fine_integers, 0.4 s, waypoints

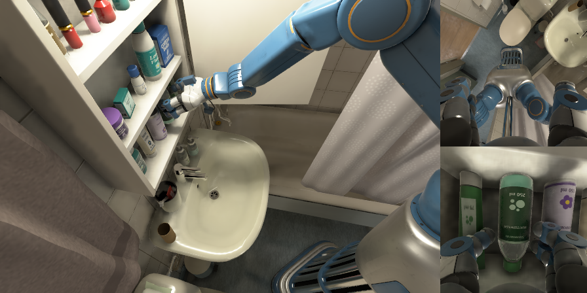R 394 -751 1313, 72 -61 -32, 65 76 0, 52, tips 0 -38 116, 15 36 117, -15 36 117. L 307 -45 1602, 0 0 -100, 0 -100 0, 115, tips 0 72 116, 15 -71 117, -15 -71 117. Camera 513 -250 1731, -28 -52 -81, -85 53 -5
39440,-75132,131307,6614,18082,-4748,5182,0,-3801,11599,1527,3641,11738,-1526,3641,11738,30674,-4548,160242,31412,1,2,11460,0,7198,11557,1519,-7067,11728,-1521,-7067,11728

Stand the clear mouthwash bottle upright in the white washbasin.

40085,-75723,131296,6621,18081,-4767,5229,0,-3826,11603,1527,3675,11745,-1525,3674,11745,30694,-4564,160236,31416,0,-1,11460,0,7198,11557,1519,-7067,11728,-1521,-7067,11728
